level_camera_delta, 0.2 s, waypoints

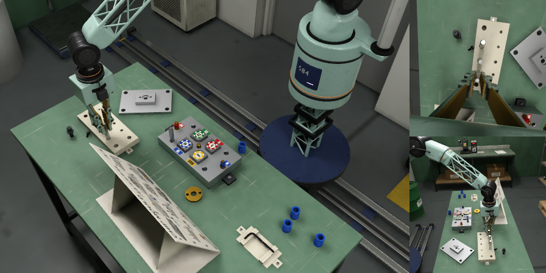R -377 1105 1036, 0 100 0, 74 0 67, 15. Base. Camera 1198, -1 75 66, 100 1 0

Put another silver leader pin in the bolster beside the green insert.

R501479500500500500485 B500500500
